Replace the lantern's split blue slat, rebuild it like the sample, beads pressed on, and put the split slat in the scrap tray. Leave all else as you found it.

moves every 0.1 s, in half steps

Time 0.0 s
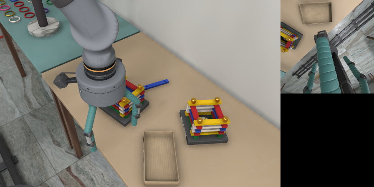C547 R480633342499600500564500423128e444513334

R500500500500500500460
R501500510500500500460
R504500524500500500460
R508500549500502500460
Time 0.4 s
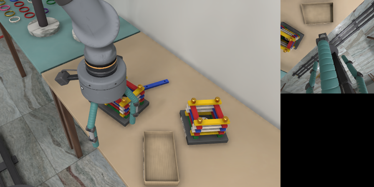C547 R480633345500600500563500423111e445513335

R512500577500502500460
R514502597500502500460
R515504603500504500460
R515508603500504500460
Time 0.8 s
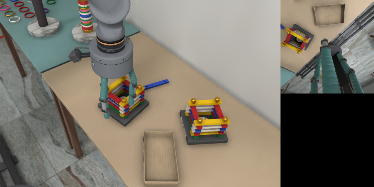C547 R483634366499600499561500421075e447516348

R515516605502504498460
R514528601502504498462
R514542595
R513560579502504500500
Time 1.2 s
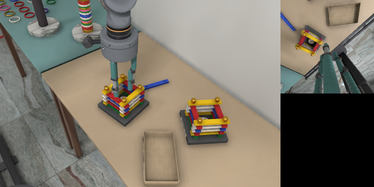C547 R486641388499600499559500419039e451524364

R511578559
R507576534502502498500
R503560514502502498500
R502538500
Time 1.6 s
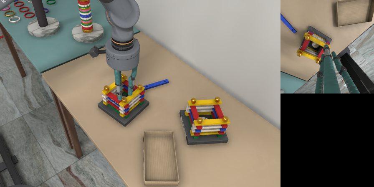C547 R487656395499600499558500418033e456536374

R502518498
R500506498
hold
hold
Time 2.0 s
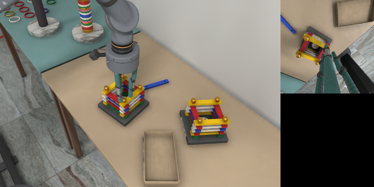C547 R487657394500600500558500418033e457537374

R502508500
R504518502
R502526502
R500526500
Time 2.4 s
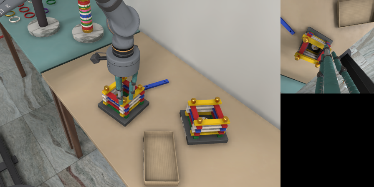C547 R488662395500600500558500418033e459540375

R500520500
R500514500
hold
R500502500
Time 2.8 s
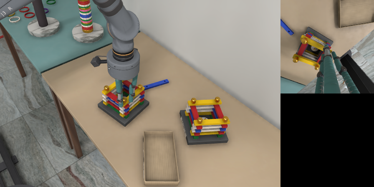C547 R488664395500600500558500418033e460542376

R500500500500500500476
hold
hold
hold
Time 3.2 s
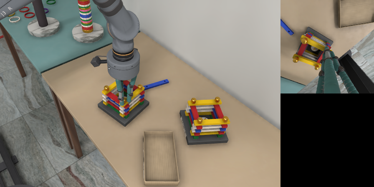C547 R488664395500600500558500418019e460542376

hold
hold
hold
hold
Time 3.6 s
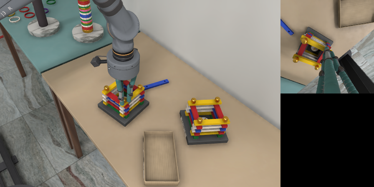C547 R488664395500600500558500418018e459542376

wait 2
R500494500
R500490500
R500482500
R500482500
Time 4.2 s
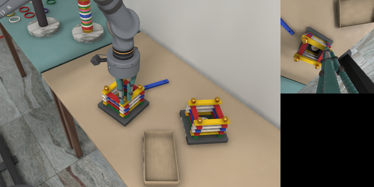C547 R488662395500600500558500418018e459541375

R500490500
hold
hold
R493490493
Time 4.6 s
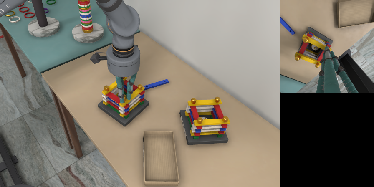C547 R488661395500600500558500418018e459540375

R483482483
R459488465
R438504449
R440540451
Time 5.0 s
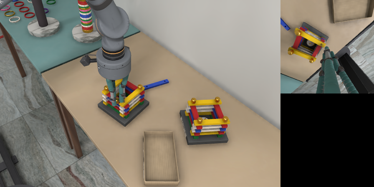C547 R479659388500600500558500418018e456534371

R457576461
R474598476
R487602489
R494586497500500498500
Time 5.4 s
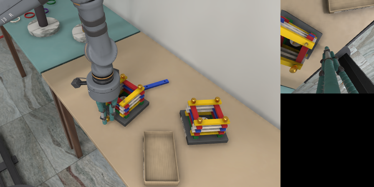C547 R473679382499600500558500418018e462547374

R498564498
R500540500
R502522500
R500510500
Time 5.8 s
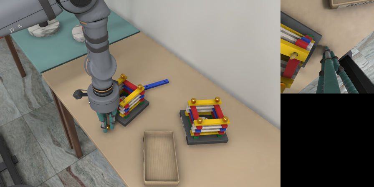C547 R473689382500600500558500418018e464557376

Re491504487
Re491502487
Re491502487
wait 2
R500500500500500500515
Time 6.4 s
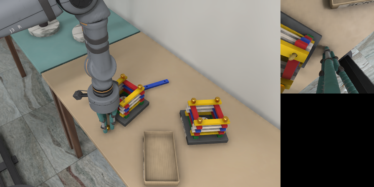C547 R473689382500600500558500418017e464557376

hold
hold
hold
hold
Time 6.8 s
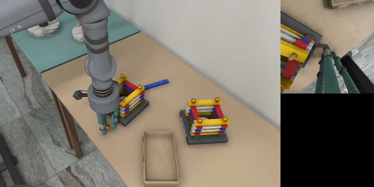C547 R473689382500600500558500418033e464557376

hold
R500498500
R500486500
R500468500
R500440502e481446484
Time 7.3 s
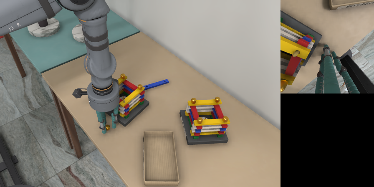C547 R473686382500600500558500418033e463554375

R499418506
R496406518
R497406536
R495418559
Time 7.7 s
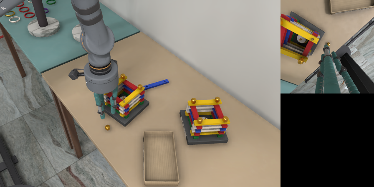C547 R472666386501600500558500418033e455537373

R494434577
R493454589
R494474593
R496496571
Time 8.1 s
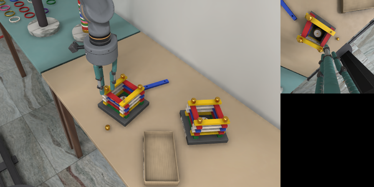C547 R471656401500600500558500418033e448532382

R497510540
R499512514
R500508504
hold
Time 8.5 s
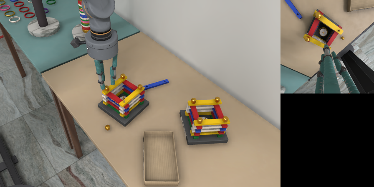C547 R470657409500600500557500418033e447534386

hold
hold
hold
R500508498
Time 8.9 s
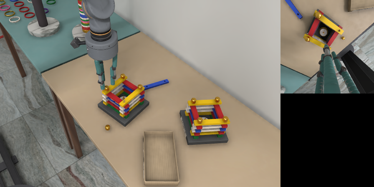C547 R470658409500600500558500418033e447534386

R500518498
R500524500
R500524500
R500520500
